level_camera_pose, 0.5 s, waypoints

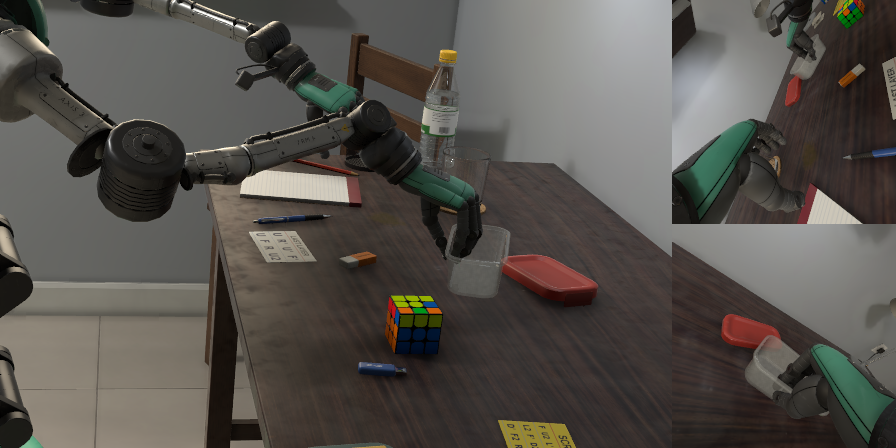R 218 527 1425, 22 97 -2, 97 -22 -12, 0, tips 15 37 125, 22 50 125, 4 50 125, -12 49 122, -28 49 109. L 61 488 1741, 36 93 10, -77 24 59, 72, tips 15 -3 125, 21 -90 125, 4 -91 125, -12 -91 122, -27 -92 108. Camera 1343, 3 33 94, 100 -9 0
R555632606522597498597478488000t500500500i500500500m500500500r500500500l500500500 L515622685536593510423524559072t500500500i500500500m500500500r500500500l500500500

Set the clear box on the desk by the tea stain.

R554630607522597498597478489001t501516494i498490496m500498498r500499499
